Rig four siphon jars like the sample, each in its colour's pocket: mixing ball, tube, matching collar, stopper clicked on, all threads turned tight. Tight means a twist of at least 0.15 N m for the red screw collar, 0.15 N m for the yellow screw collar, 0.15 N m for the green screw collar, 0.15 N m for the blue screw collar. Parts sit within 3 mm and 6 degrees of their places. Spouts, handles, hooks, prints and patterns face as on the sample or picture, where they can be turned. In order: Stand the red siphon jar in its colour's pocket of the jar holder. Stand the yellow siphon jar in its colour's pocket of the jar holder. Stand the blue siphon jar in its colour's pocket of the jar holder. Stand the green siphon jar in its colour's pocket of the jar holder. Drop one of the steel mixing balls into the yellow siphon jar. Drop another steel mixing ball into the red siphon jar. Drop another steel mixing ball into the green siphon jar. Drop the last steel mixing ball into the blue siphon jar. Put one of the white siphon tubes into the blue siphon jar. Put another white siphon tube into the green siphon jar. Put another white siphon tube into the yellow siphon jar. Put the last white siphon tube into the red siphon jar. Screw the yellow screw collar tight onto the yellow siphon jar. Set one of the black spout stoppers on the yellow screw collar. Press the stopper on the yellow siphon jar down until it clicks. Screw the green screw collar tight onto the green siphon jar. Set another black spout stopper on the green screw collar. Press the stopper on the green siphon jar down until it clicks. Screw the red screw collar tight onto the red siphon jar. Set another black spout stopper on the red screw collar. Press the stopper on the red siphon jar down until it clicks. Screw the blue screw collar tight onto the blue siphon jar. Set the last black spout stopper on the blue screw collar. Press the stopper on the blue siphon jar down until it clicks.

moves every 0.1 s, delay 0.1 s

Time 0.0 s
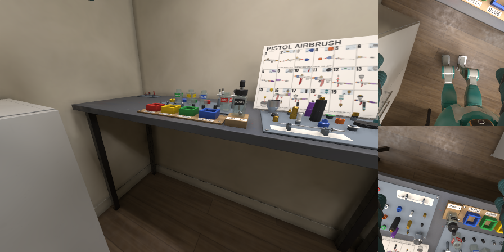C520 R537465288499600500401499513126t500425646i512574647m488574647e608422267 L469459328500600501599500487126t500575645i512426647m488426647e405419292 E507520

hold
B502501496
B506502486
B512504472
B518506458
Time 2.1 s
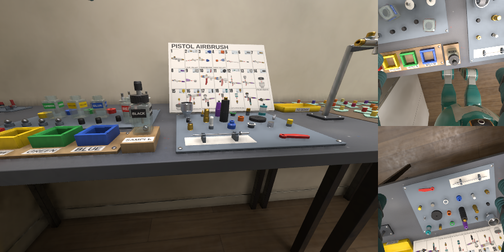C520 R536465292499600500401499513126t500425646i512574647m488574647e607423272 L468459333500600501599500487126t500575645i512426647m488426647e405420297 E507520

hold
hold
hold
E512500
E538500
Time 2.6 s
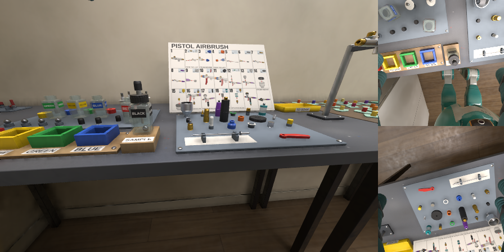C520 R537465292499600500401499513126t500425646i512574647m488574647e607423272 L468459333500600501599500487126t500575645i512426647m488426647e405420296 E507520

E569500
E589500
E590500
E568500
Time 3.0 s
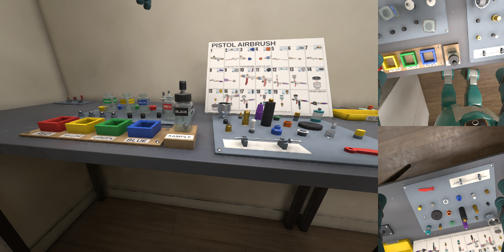C520 R548468278499600500406499535126t500425646i512574647m488574647e612425242 L491462333500600501593500465126t500575645i512426647m488426647e421422312 E524520

hold
hold
hold
hold
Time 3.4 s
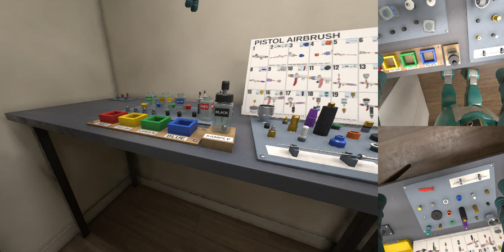C520 R564467265499600501417499556126t500425646i512574647m488574647e617424215 L521461333500600500582500443126t500575645i512426647m488426647e449422329 E534520

hold
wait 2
L499507503t500492500i500509500m500509500
L498516507t500488500i500512500m500512500
L497533511499499500500t500489500i500511500m500511500
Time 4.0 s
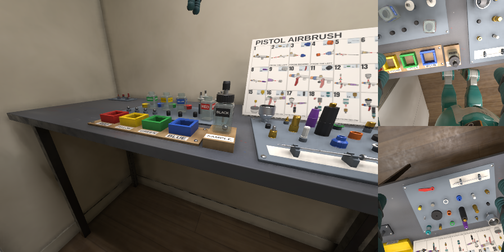C520 R564467265499600501418499557126t500425646i512574647m488574647e617424215 L522463334500600501582500443122t500570646i512432647m488432647e449422330 E534520

L496548513t500491500i500511500m500511500
L495556514t500493500i500511500m500511500e491519509
L495557514500499500500t500494500i500511500m500511500
L496556514t500494500i500511500m500511500
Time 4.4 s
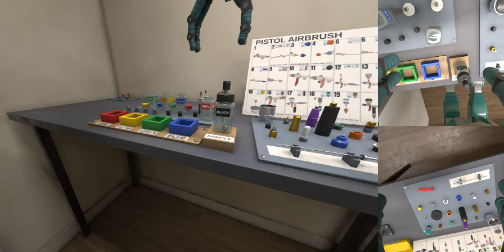C520 R564467265499600501418499557126t500425646i512574647m488574647e617424214 L520485339500600500583500444095t500558646i512446647m488446647e445430333 E534520

L496554513t500494500i500511500m500511500
L497543509t500493500i500511500m500511500
L499530505501499500500t500492500i500504500m500504500e500508503
L500515501t500491500i500505500m500505500
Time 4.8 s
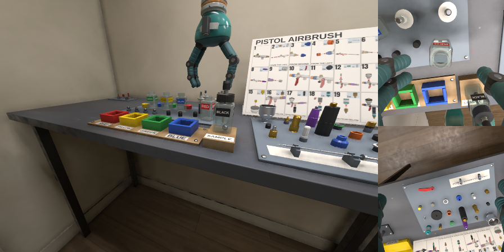C520 R564467265499600501418499557126t500425646i512574647m488574647e617424214 L519506344500600499583500444075t500551646i512459647m488459647e444438337 E534520

L500504500t500491500i500504500m500504500
Lt500496500i500500499m500500499
Lt500493499i500509499m500509499
Lt500497500i500501500m500501500
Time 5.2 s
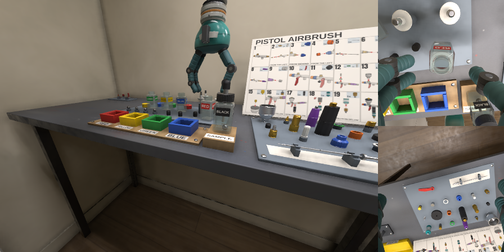C520 R564467265499600501418499557126t500425646i512574647m488574647e617424215 L518508344500600500583500445064t500542646i512461647m488461647e445439337 E534520

L500501500t500495499i500504500m500504500
L500509499t500497500i500503500m500503500
L500517499t500495500i500505500m500505500
L500518499t500495500i500505500m500505500
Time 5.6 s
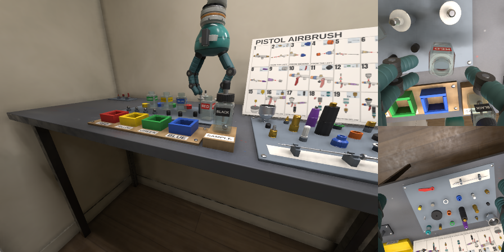C520 R564467265499600501418499557126t500425646i512574647m488574647e617424215 L519512344500600500583500445052t500536645i512467646m488467646e445440338 E534520

L500515499t500495500i500505500m500505500
L500511499t500495500i500505500m500505500
L500508500t500495500i500505500m500505500
Lt500495500i500505500m500505500
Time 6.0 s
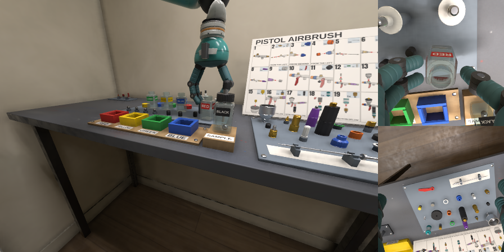C520 R564467265499600501418499557126t500425646i512574647m488574647e617424215 L518517344500600500583500445041t500531646i512473646m488473646e445442339 E534520

Lt500495500i500505500m500505500
L500500500t500495500i500505500m500505500
Lt500499500i500501500m500501500
Lt500495498i500503499m500503499
L499498500t500491497i500506498m500506498
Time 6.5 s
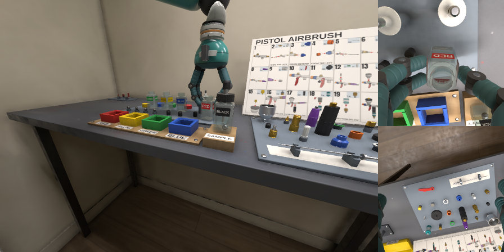C520 R564467265499600501418499557126t500425646i512574647m488574647e617424215 L519517344500600500583500445033t500527646i512477647m488476647e445443339 E534520

L496489500500496500500t500488497i500508498m500508498
L491480500500491500500
L473479499500480500500t500489497i500509498m500509498
L455484498500469500500e455493486
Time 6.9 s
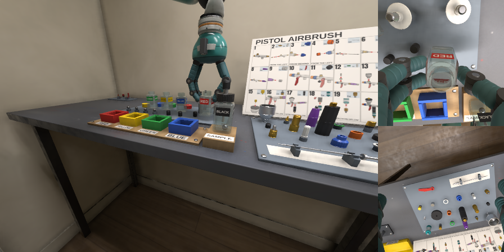C520 R564467265499600501418499557126t500425646i512574647m488574647e617424215 L516513344500600500587500450031t500525645i512477647m488477647e443441338 E534520

L445490499500461500500e447498482
L442495499499456500500e445503478
L442497499499453500500
L442498498500452501500
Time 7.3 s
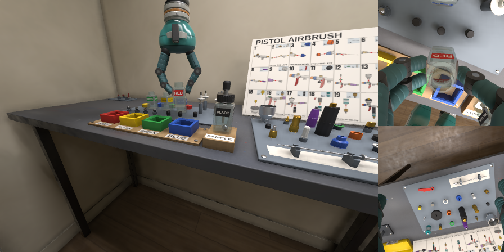C520 R564467265499600501418499557126t500425646i512574647m488574647e617424214 L494508344501600500600499505031t500525645i512477647m488477647e420440330 E534520

L443498498500454501500
L443498499499456501500
L443499499499459501500
L447501498500464501500e466518463
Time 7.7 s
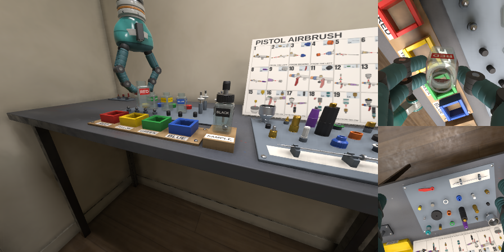C520 R564467265499600501418499557126t500425646i512574647m488574647e617424214 L468507343501600500572500569031t500525645i512477647m488477647e398447316 E534520

L460505499500475501500e476515471
L476509500500487501500
L489507500500494501500
hold
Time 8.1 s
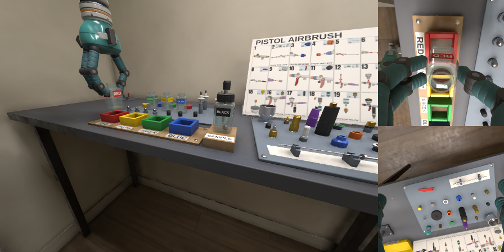C520 R564467265499600501418499557126t500425646i512574647m488574647e617424215 L450509343500600500540500592031t500525645i512477647m488477647e387453303 E534520

L500500500
hold
hold
L500502501
L499505502
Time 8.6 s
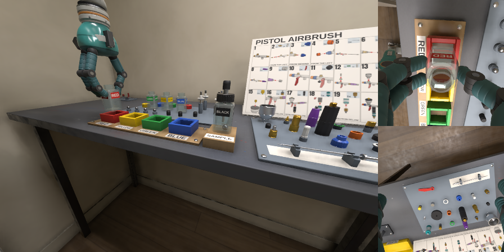C520 R564467265499600501418499557126t500425646i512574647m488574647e617424215 L449510343500600500538500592031t500525645i512477647m488477647e386453302 E534520

L499511501
L500515500
L500515500
L500512500
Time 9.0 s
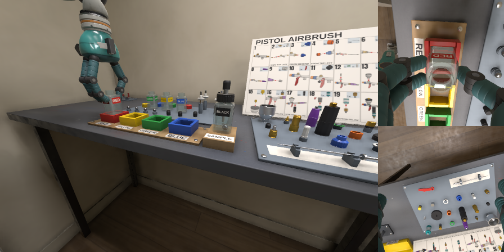C520 R564467265499600501418499557126t500425646i512574647m488574647e617424215 L449514344500600500538500592031t500525645i512477647m488477647e386453302 E534520

L500507499
L500502500500499500500
hold
hold
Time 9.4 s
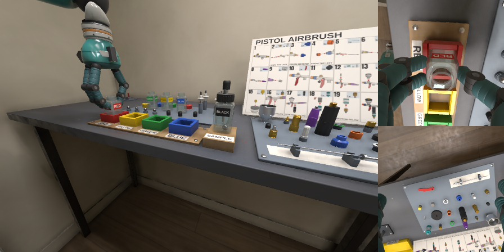C520 R564467265499600501418499557126t500425646i512574647m488574647e617424215 L449517344500600500538500593031t500525645i512477647m488477647e387452303 E534520

Lt500495499i500504499m500505499
L500500500t500499500i500501500m500501500
Lt500501500i500498500m500498500
L500500500t500502500i500497500m500497500
Lt500504500i500496500m500496500
L500499500t500508500i500492500m500492500
L500491500t500510500i500489500m500489500
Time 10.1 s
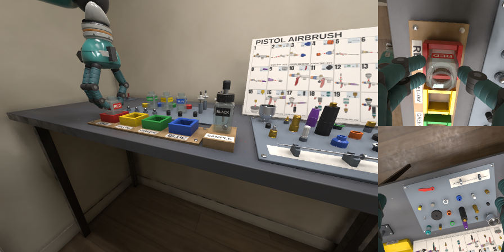C520 R564467265499600501418499557126t500425646i512574647m488574647e617424215 L449517344500600500538500593037t500528646i512474647m488474647e387452303 E534520

L501481501
L506475506500501500500
L514474513500503500500
L526481524500505500500
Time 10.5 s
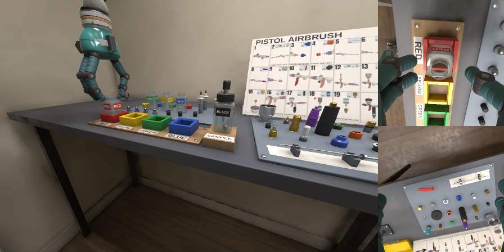C520 R564467265499600501418499557126t500425646i512574647m488574647e617424215 L450510345500600500538500592057t500538646i512464647m488464647e387452304 E534520

L537489534500506500500
L542496539500507500500
L542499540500508500500e543485536
L541501540500507500500e545486532
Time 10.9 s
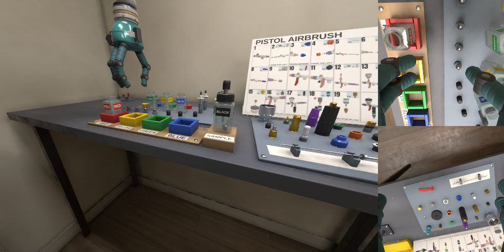C520 R564467265499600501418499557126t500425646i512574647m488574647e617424215 L465504358500600500546500589058t500538646i512463647m488463647e401446319 E534520

L539502537501506499500e544490527
L528509526501504500500
L516512516501502500500
L507508507
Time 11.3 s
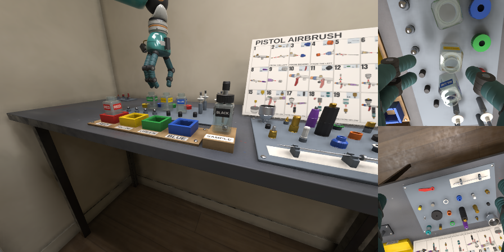C520 R564468265499600500418499557126t500425646i512574647m488574647e617424215 L481506373500600499554501584058t500538646i512463647m488463647e420442331 E534520

hold
L500500500
hold
L500502500t500496500i500504500m500504500
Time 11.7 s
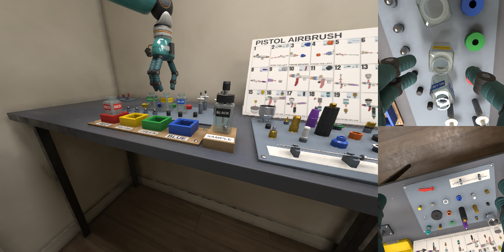C520 R564467265499600501418499557126t500425646i512574647m488574647e617424214 L483509375500600500555500584058t500538646i512463647m488463647e422443332 E534520

L500512500t500495500i500505500m500505500
L500522499t500495500i500505500m500505500
L500521499t500495500i500505500m500505500
L500515500t500495500i500505500m500505500
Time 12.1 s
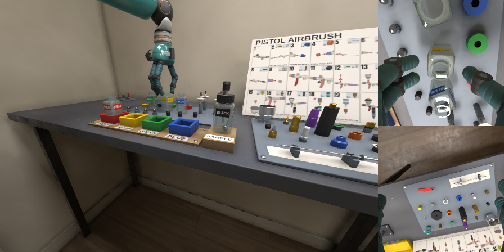C520 R564467265499600501418499557126t500425646i512574647m488574647e617424215 L483514375500600500555500584050t500534646i512467647m488467647e422444332 E534520

L500508500t500494500i500506500m500506500
Lt500494500i500506500m500506500
Lt500494500i500506500m500506500
Lt500494500i500506500m500506500
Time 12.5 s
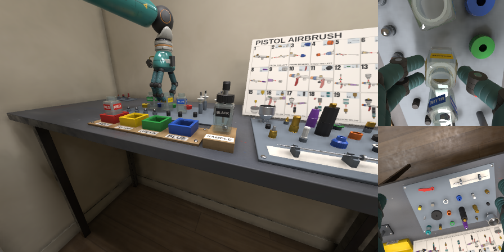C520 R564467265499600501418499557126t500425646i512574647m488574647e617424214 L483518375500600500555500584037t500527646i512474647m488474647e422445333 E534520

L500500500t500498499i500501499m500501499
Lt500494498i500504499m500504499
Lt500490497i500507498m500507498
L500498499t500488496i500509497m500509497
L499489497
L497480492500499500500i500510497m500509497
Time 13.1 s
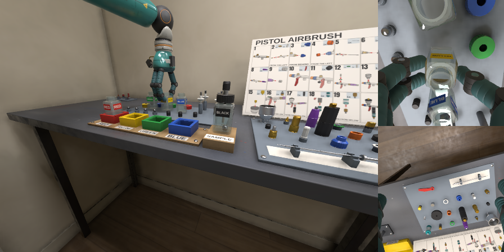C520 R564467265499600501418499557126t500425646i512574647m488574647e617424214 L483518374500600500555500584032t500524646i512476647m488476647e422445333 E534520

L490479476500496500500m500509498
L483482460500494500500i500509498
L479488452500493500500
L478493449499493500500
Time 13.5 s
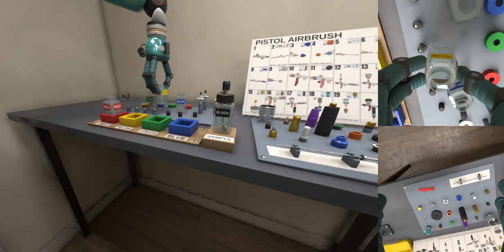C520 R564467265499600501418499557126t500425646i512574647m488574647e617424214 L478508362500600501549499587031t500524645i512476646m488476647e409444325 E534520

L478498449499493500500
L479500451499493500500
L484505463
L490509477499498500500
